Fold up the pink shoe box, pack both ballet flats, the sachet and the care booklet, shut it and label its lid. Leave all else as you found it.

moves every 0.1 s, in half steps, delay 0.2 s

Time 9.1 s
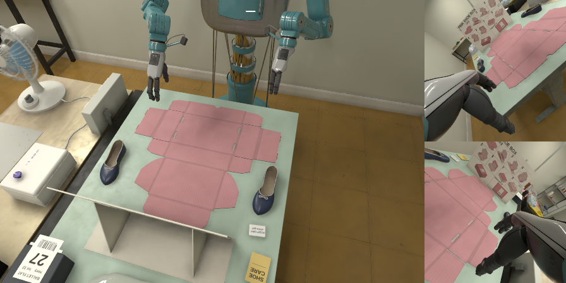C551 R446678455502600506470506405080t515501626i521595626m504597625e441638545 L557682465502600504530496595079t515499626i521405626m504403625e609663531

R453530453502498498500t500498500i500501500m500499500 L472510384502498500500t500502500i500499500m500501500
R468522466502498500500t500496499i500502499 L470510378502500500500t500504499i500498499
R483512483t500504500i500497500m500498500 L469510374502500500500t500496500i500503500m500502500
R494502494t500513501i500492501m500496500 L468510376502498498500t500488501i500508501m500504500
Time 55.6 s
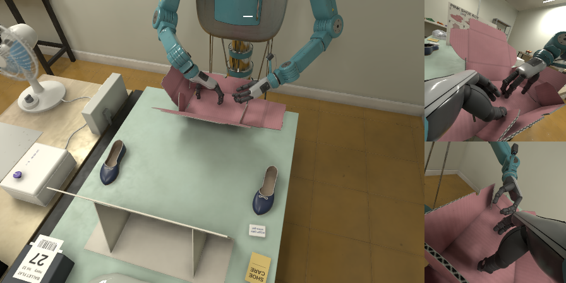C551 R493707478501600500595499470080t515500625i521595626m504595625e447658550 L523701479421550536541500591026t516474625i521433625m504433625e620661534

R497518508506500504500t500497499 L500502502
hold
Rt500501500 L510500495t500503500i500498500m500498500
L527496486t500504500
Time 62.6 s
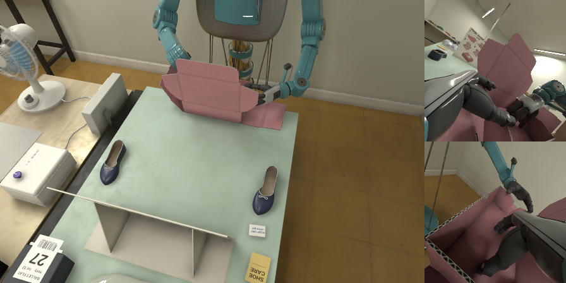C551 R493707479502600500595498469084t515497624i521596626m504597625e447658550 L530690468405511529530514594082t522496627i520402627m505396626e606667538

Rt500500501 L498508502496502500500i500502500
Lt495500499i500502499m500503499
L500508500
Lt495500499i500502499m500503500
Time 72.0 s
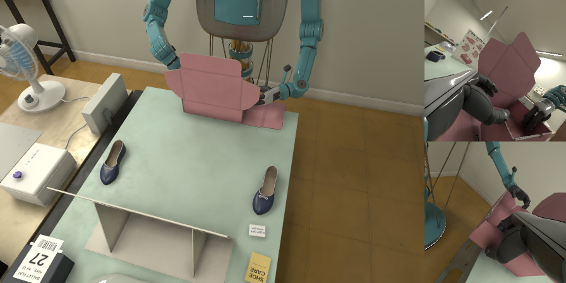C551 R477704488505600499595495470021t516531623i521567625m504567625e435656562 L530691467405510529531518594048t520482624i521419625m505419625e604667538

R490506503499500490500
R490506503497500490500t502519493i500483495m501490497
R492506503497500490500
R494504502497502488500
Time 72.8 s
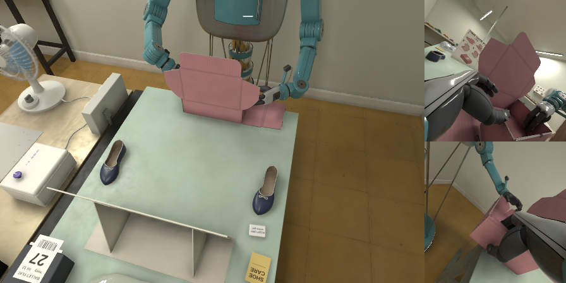C551 R475704488520598494593479470012t516537621i522563624m505564625e434657565 L529691467405510529531518594048t520482624i521419625m505420625e604667538

R498498500495500488500t501515495i499487496m500493498
R498498500495500490500
R498500500497500490500t502516494i499485495m500491497
R502502498502500504500t502518493i499484494m500490496
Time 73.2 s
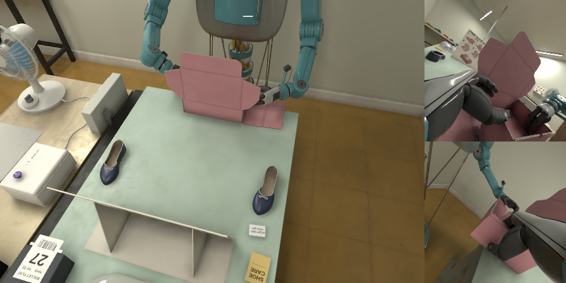C551 R475704489528596492591471471004t516540621i521559624m504560624e435658566 L529691467405510529531518594048t520483624i521419625m505420625e604667538

R504504498507500519500
R506508498508500527500
R506512498510500531500
R506514498512500531500
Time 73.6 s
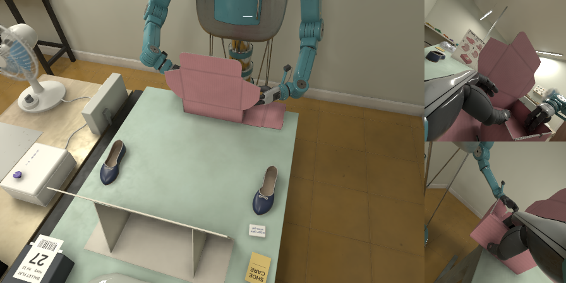C551 R475704489523597493592476471004t516540622i522558624m504559624e434657565 L529691467405510529531518594048t519483624i521419625m505420625e604667538

R506518498510500531500
R504518498507500521500
Rt502521491m501493498
hold
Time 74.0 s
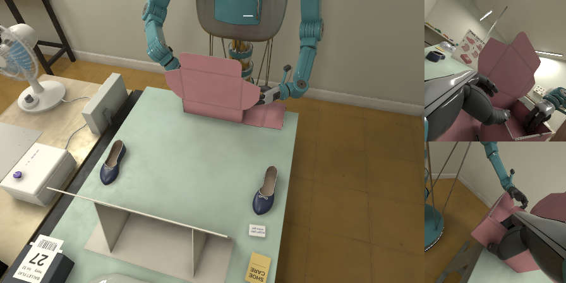C551 R476705488505600499595495470003t516539622i522557624m504558623e434656562 L529691467405510529531518594048t519483624i521419625m505420625e604667538

R500518500502500502500
hold
hold
Rt501512495i499493497m500497498
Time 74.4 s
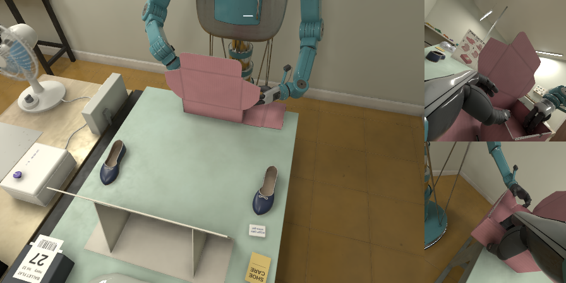C551 R476704488501600500595499470003t516538623i522556624m505557624e434656561 L529691467405510529531518594048t519482624i521419625m505420625e604667538

Rt500501500i500499500m500499500
R498516502t500499500i500501500m500501500
Rt500499500i500502500m500502500
Rt500499500i500502500m500502500
Rt500498500i500502500m500503500
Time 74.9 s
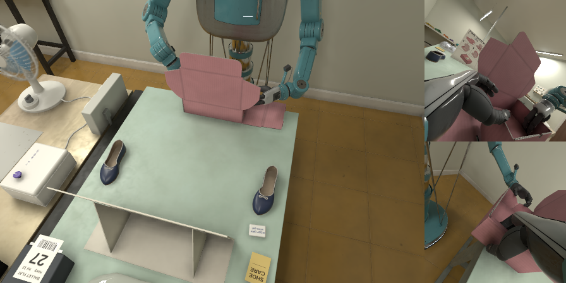C551 R476706488500600500595500470006t516536623i522557624m505558624e435656561 L529691467405510529531518594048t519483624i521419625m505420625e604667538

R500502500t500491501i500509501m500509501
Rt499485501i500518501m500515501
Rt499482501i499519501m499516501
Ri499511500
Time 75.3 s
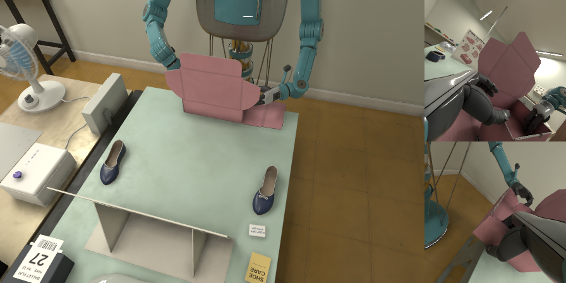C551 R476706488500600500595500470015t516533623i522562624m505563624e435656561 L529691467405510529531518594048t519483624i521419625m505420625e605667538

hold
Rt500497500m500502500
hold
hold
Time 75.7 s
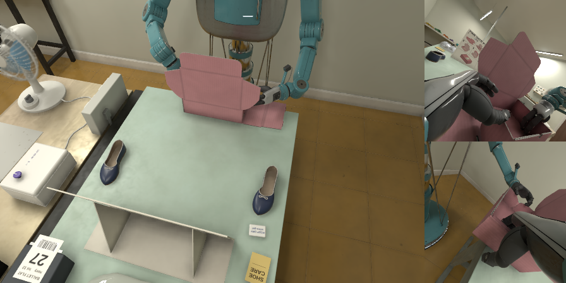C551 R476706488500600500595500470049t515515624i521579625m504579625e435656561 L529691467405510529531518594048t519483624i521419625m505420625e604667538

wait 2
L502498502t496505501m499499501
R500498500 L504482500t496508501i500496501m499495501
R500480500 L518472497500498500500i500497500m500497500
R500440500502500500500 L545474493500494502500t498509500i500493500m500493500
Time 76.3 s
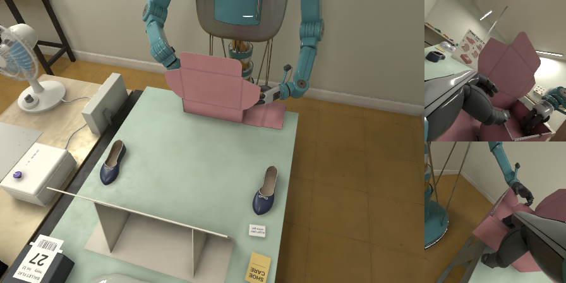C551 R476706488500600500595500470050t515515624i521579625m504579625e435656561 L530690467405510529531517594054t517487625i521418625m504418626e606667538

R506406496502498498500 L579488493502486502500i500494500
R517390489502498498500 L610502500504472504500
R539404481 L625516515503460508500t500502500e528494588
R574440467504500498500 L626532539503454508500e509494607
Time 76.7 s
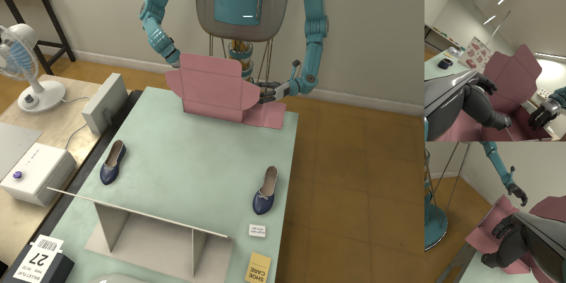C551 R477690488501600501596500470050t515515624i521579625m504579625e432653558 L545687466402509519520517597069t515495625i521411625m504411626e613666545

R593492460 L618548558503452508500e486494609
R585546462504500498500 L607562570505452508500
R558582474 L588578568505456508500
R529600488500498498500 L561598552503462508500
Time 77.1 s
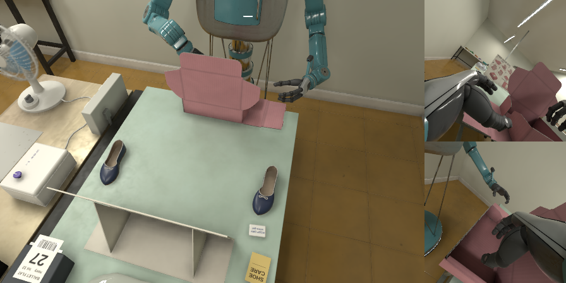C551 R493686480502600504596500470050t515515624i521579625m504579625e441653546 L569695475401504486487514598070t515496625i521411625m504411626e611664567

R508596497500498498500 L530604532502474506500
R500574500 L501590514502486502500
R500548500500500500500 L478562500
R500534500 L456530493500500500500
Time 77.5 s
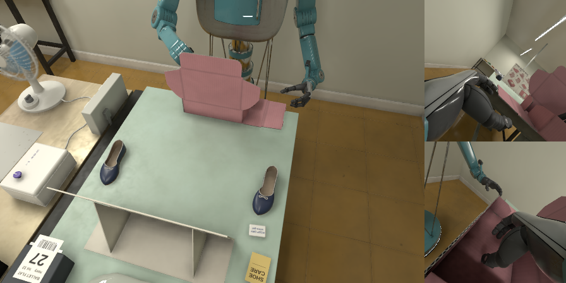C551 R497704479503600505596499471050t515515624i521579625m504579625e448656547 L578714482406500467467511594070t515496625i521411625m504411626e601667565

R500522500 L443510490
R498520502 L437504490
Rm500501501 L447500488
R496520504 L470500494e494502504
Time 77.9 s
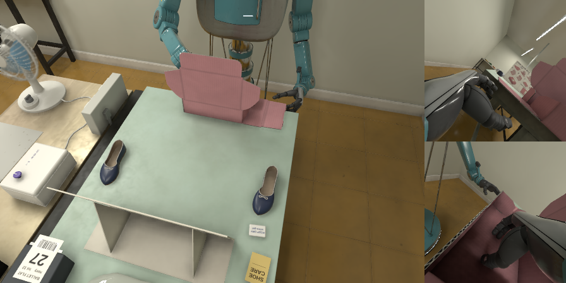C551 R498707479502600505596499471051t516513624i521579625m504578624e449656546 L569718481406500466467512594070t515496625i521411625m504411626e597668561

Rt499502500 Le504500504
Rm499502501
Rt498503501m499502502
L500498498
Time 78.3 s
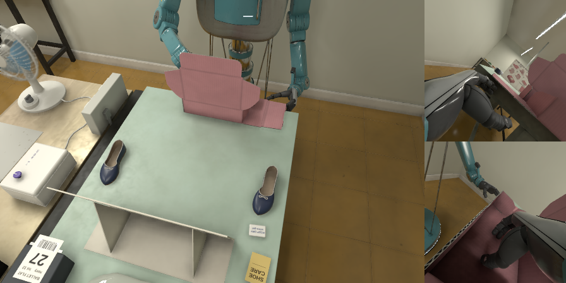C551 R498707478502600504596499471051t516513624i521579625m505578624e449656546 L564718480406500466467512594070t515496625i521411625m504411626e594669562

Rm499503502 L502482494492506495500
Rt498503500 L507462492483514491500
Rt498504500 L509450489475518488500
L509450489471520488500
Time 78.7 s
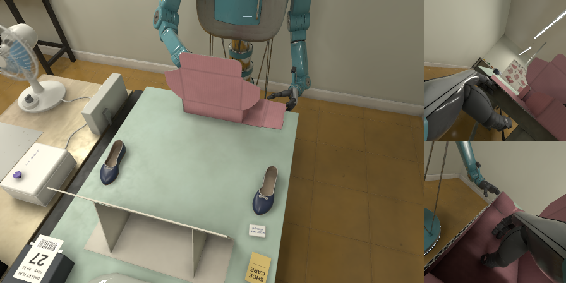C551 R498707479502600504596499471051t516513625i521579625m504578625e449656546 L564716480405501469470516594070t515496625i521411625m504411626e595669562

Rm499504501 L507456488463526485500
L505462486457530483500
L501466484455532481500
Rt498504499 L495466484455532481500
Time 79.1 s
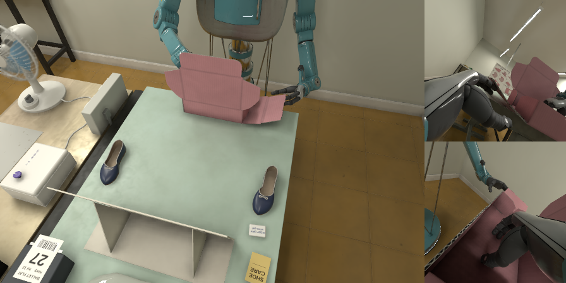C551 R498707479502600504596499471050t515514625i521579625m504579625e449656546 L566706478401506484488540591070t515496625i521411625m504411626e601668559

Rm500504502 L491468483455532481500i501499500
L487468483457532481500
L487468483457532481500
Rt497505500 L485468481455530481500
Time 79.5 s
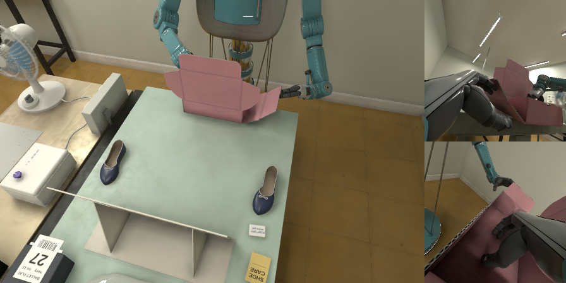C551 R497707479502600504596499471051t516514624i521579625m504579625e448656546 L565700476402518503514566573070t515496625i521411625m504411626e607668546

L481470483456522475500i501498500
Rm500505502 L475470484454514469500e524492494
L473472488454510467500
L473472488454508467500
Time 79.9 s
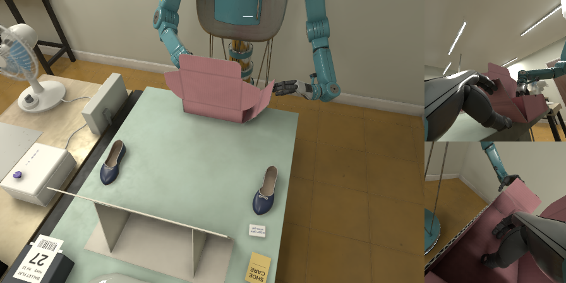C551 R497707479503600504596499471051t516514624i521579625m504579625e448656547 L561694473408537512538581545070t515496625i522411626m504411626e610666537

L473472486454508467500
Rm499505502 L473474488456510469500
L465480490468516476500
Rt496505500 L457486491481522485500
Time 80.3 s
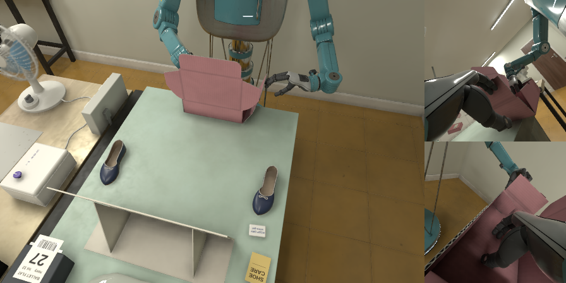C551 R497707479503600504596499471050t516514624i521579625m504579625e448656547 L556688471422563500562577510070t515496625i522411626m504411626e615664537

L448492492493528491500i499499500
L444494492498530494500t500499500i499500500
L442498494501528492500t500498500i499501500m500501500
Rm500505502 L444502498501524492500t500494500i500504500m500502499
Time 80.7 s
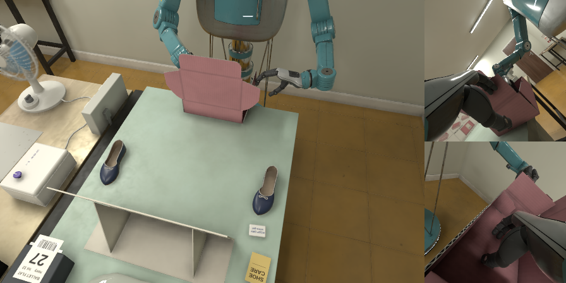C551 R497707479502600504596499471050t515514625i521579625m504579625e448656547 L546686470428569508569572491070t515496625i521411626m504411626e612663527

L446510502499518490500t500490500i500507500m500504499
Rt497505499 L448518502497512488500t500493500i500505500m500504500
L452526505497508486500t500503500i500498500m500500501
L460528503495506484500t500505500
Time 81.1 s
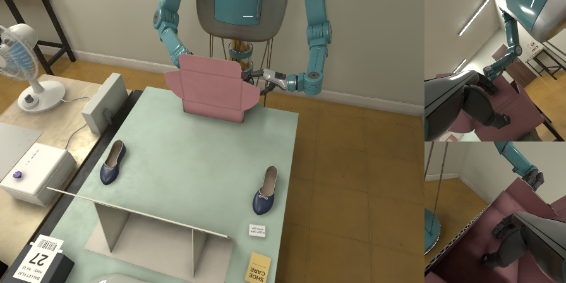C551 R497707479502600504596499471050t515514625i521579625m504579625e448656547 L536687471434573517571568481058t515488625i521416626m504414625e607662521

Rt497505500 L470528504495504480500m500499500
Rt497505500m500506502 L480528503494500476500t500499500i500502500m500502500
L490528501492498473500i500502500m500502500
L494524500492500471500t500494500i500504500m500503500
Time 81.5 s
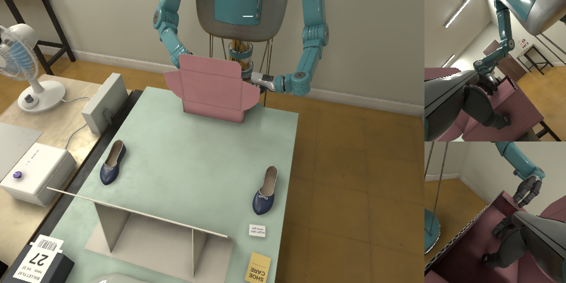C551 R497707479503600504596499471049t515515624i521579625m504579625e448656547 L529693472446583516579556476063t515492625i521414626m504414625e603661517

Rt497504500 L496522498492500473500
L498518496494500476500t500494500i500504500m500503500
L500516498493500479500t500494500i500504500m500504500
L502514498495500482500i500504500m500504500
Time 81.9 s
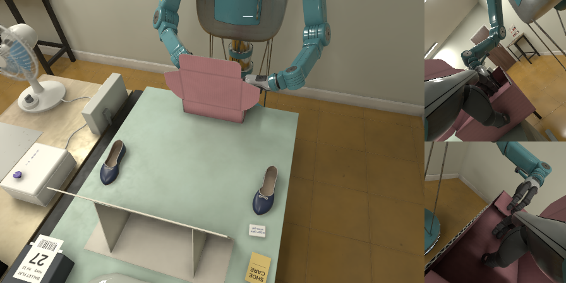C551 R497707479503600504596499471049t515515624i521579625m504579625e448656547 L529697472461591511588541474056t515488625i521417626m504417625e603661517

Rt497503500m499506502 L502514496495500484500t500495499i500505499m500504499
L502514496495500484500t500496499i500505499m500505499
L502512496497500486500t500496500i500505500m500505500
L502510496497500488500t500497500i500505500
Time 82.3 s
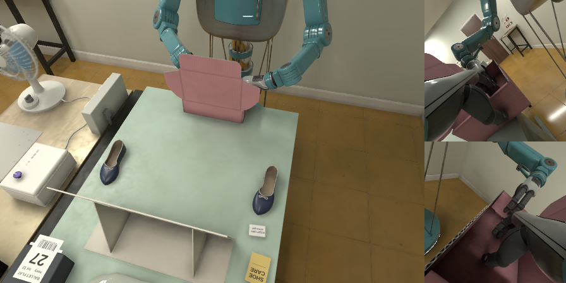C551 R497707479503600504596499471049t515515624i521579625m504579625e448656547 L530700471473596508592528472046t515483624i521421625m504421625e604660515

Lt500496499m500503500
L502506498t500495499i500504500m500503500
Rt498502499 L502504498m500503500
Li499504500m500503500
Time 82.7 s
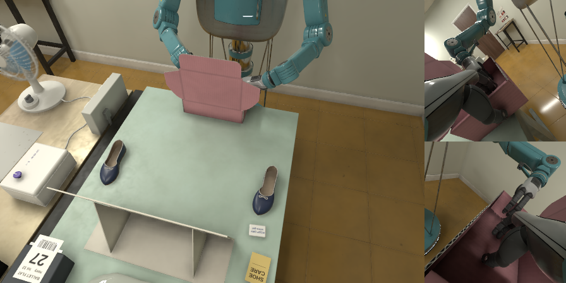C551 R497707479503600504596499471049t515515625i521579625m504579625e448656547 L530701471480598505594521472039t515479624i521425625m504425625e604659514

Lt501495500i499504500m500503500
Rt498502500 Lt501494499i500505499m500503499
Lt501492499i500506499m500504499
Lt501494499i500505499
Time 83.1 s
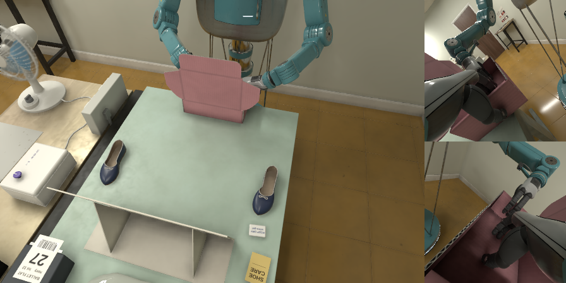C551 R497707479503600504596498471050t515515624i521579625m504579625e448656547 L530701471480598506594521472035t515477624i521427625m504427625e604660514

Lt500496500i500503500m500502500
Lt500498500i500501500
L498502498500500498500t500497500i500502500
L498508498497500490500t501489497i500507498m500504499
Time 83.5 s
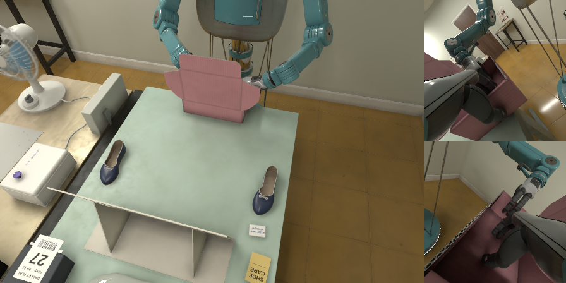C551 R497707479503600504596498471050t515515624i521579625m504579625e448656547 L530701471480598506594521472033t515477624i521429625m504428625e604660514

L496516498493500479500t501486497i500509498m500505499
Rt498502501 L494522498494500474500t501485497i499509498m500506499
L494524500494500474500t501486497i499507499
Rm500507502 L496520500495500482500t501485496i500506499m500504499
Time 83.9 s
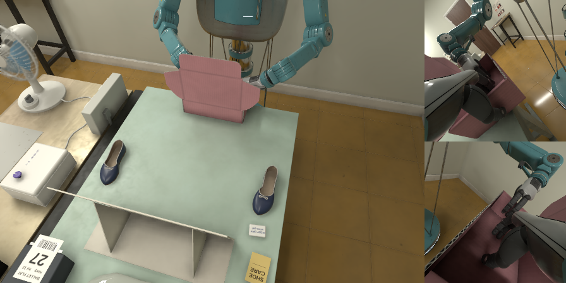C551 R497707479503600504596498471050t515514624i521579625m504579625e448656547 L531703471489599502595511471025t515473623i521434624m504432624e604659513

Lt501484496i500507499
Rt499501500m500507502 L502514498t501483495
L504514498t501482495i500508498m500504499
L506514496502500502500t501481494i500509497
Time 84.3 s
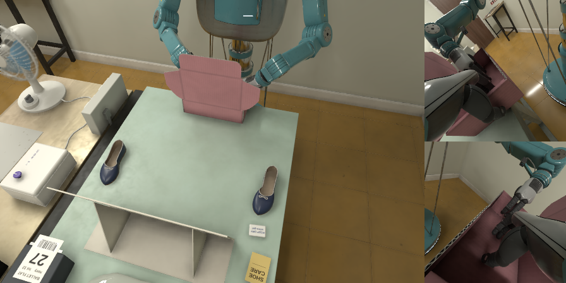C551 R497706479502600504596499471049t515515625i521579625m504579625e448656546 L531704471500600499596500471022t516472623i521435624m504434624e602658511

L508514497503500508500
Rt499500500 L510514497505500510500t501480494i499511497m500505499
L510512497505500510500
L508512497503500510500t501481494i499513496m501507498
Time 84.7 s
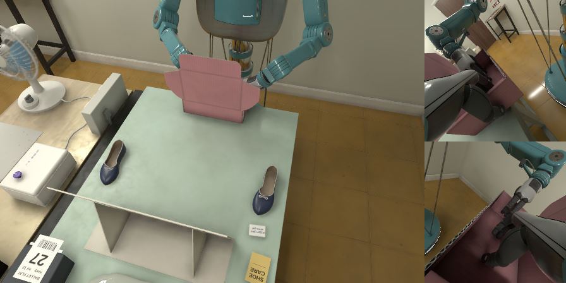C551 R497706479503600504596499471049t515515625i521579625m504579625e448656547 L532704471494600501596506471020t516469622i521434624m504434624e603658512

L508512497503500510500
L508512497505500510500t501481494i500515496m500509497
L508510497505500510500
Rt499499500 L506510496503498510500
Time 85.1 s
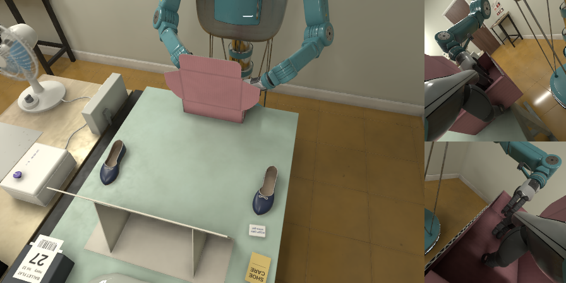C551 R497707479503600504596499471049t515515625i521579625m504579625e448656547 L532704470486599504595515471019t516467622i521433625m504433625e604659513

L506510496503498510500t501484494i499517494m501510495
L506510496505500510500
L506508496505500510500
L504506498505500512500
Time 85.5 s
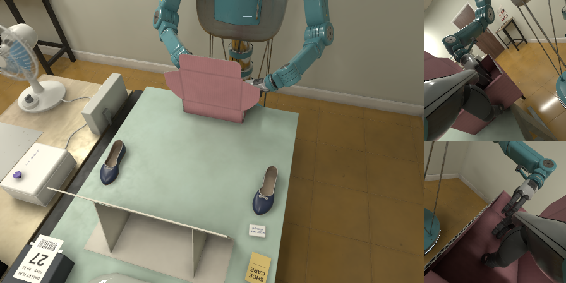C551 R497707479503600504596499471049t515515624i521579625m504579625e448656547 L533704470478597506593522472017t515465622i520434625m504433624e605659514

Rm499508502 L502506498503500512500t501485496i500517495m500511497
L502504498503500512500
L502504498503500510500
L498508500500500498500t501484495i500514495m500509497
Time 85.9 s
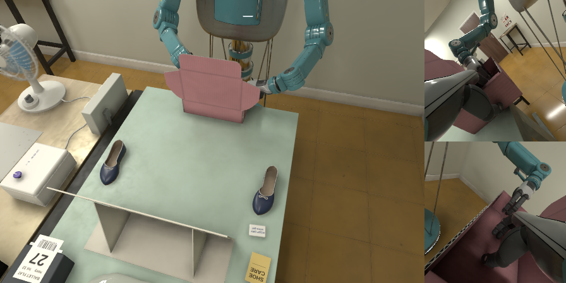C551 R497707479503600504596499471050t515514624i521579625m504579625e448656547 L533704470471595508591530473009t515463621i521439624m504438623e605660515

L492510501495500482500t502484495m500505499
L490512501492500471500i499512496
Rm499509501 L490514501492500469500t501484494
L490518501492500469500
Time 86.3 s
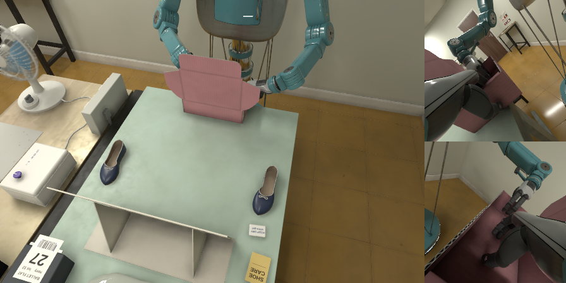C551 R497707479503600504596499471050t515514624i521579625m504579625e448656547 L534704470477597506593524472004t515461622i522442623m504442623e605659515

L490522501492500469500
Rt499499500m500507502 L492522501496500478500t503481492
hold
hold
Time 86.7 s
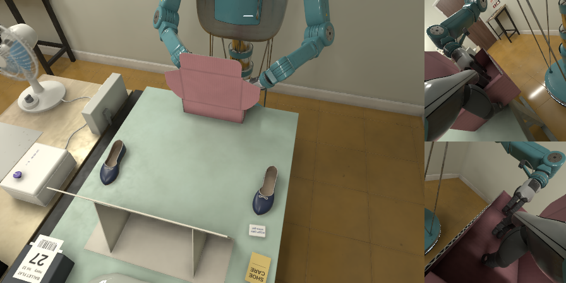C551 R497707479502600504596499471051t515515624i521579625m503581625e448656546 L533704470499600499596501472004t516462622i520444623m504443623e603658511

R498494502t499496500i500503501m501509502
R496462502t499496500m501510502 L496520500
R498422498t500497500i500502500m501506500 L495518490
R496400496t501499500m500496499 L490516475500498500500
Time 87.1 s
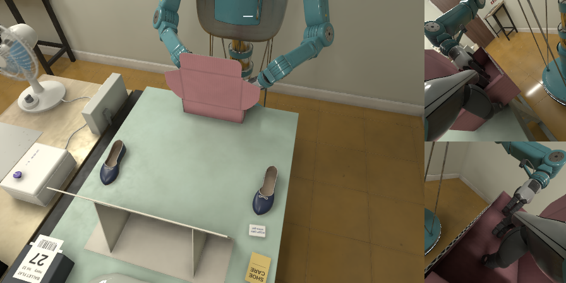C551 R497705479502600505596499471057t514512624i521581626m504587627e448656547 L533704470500600499596500472004t516462622i520444623m504443623e603658511

R485412491500500498500t501500500m500493498 L485516449500496498500
R469440486498500496500 L481516427500494498500
R442472472498500494500 L478516414500492498500
R419494460496500494500 L477514420500492500500
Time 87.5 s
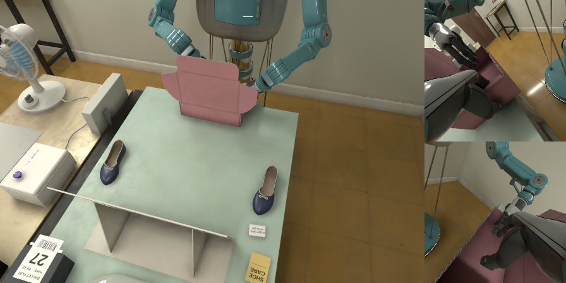C551 R495687478503600504596498471057t515511624i521582625m504584625e444653544 L530705463500600499596500473004t516462622i520443623m504442623e600657508

R403504455494500494500 L484514441
R401506453494500494500 L492514463500496498500t502486495i500508497m500504499
R403506455494500494500 L499514482t501495498i500503499m500502499
R411506456494500494500 Lt500501500i500499500m500500499
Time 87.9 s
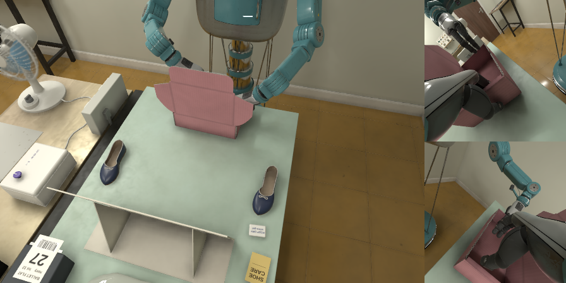C551 R478685470508600501596493471057t515511624i521582625m505583625e438648542 L526705449499600500597501477004t515461622i521443623m504441623e589650498

R422506463494502494500 Lt500501500m500499500
R440504472496502496500 L502510498t500502500i500499500m500499500
R467502486496500498500 L502502498t500502500i500498500m500498500
R488500495 L502494500t500507500i500493500m500494500
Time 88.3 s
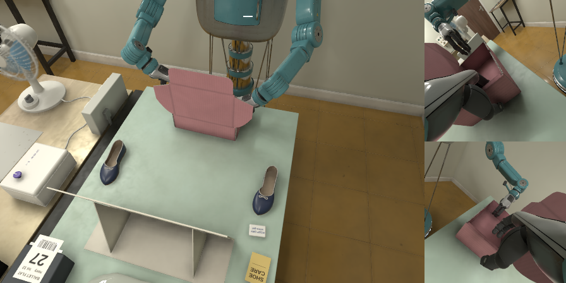C551 R460686461514599497595486471057t515511624i521582625m505583625e435641536 L526706448500600500597500478008t516464622i521441624m504440623e587649497

L502462498502502506500t500514502i500486501m500488501
L502426498503504510500t500513502m500489502
L504404494503506512500t500509501i500493501
L507406486503506512500t500505501i500497501
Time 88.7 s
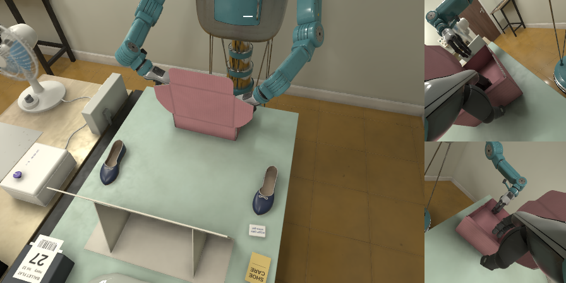C551 R458686461514599496595486472057t515511624i521582625m505583625e435640536 L526698447496600501597504477032t515476624i521429625m504429624e589649496

L516442467503506512500
L525482452503506512500m500499500
L521504463503504508500
L507504484
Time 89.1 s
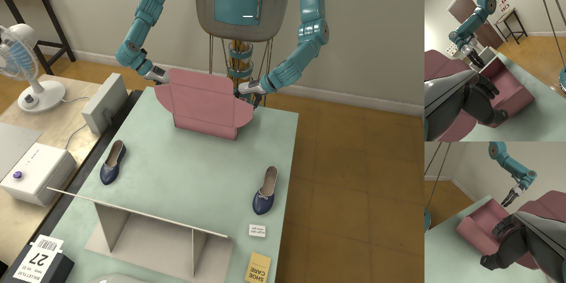C551 R458686461514599496595486472057t515511624i521582625m505583625e435640536 L529686441488599503595513472040t515481624i521426626m504426625e590643492

hold
hold
L500500500
hold
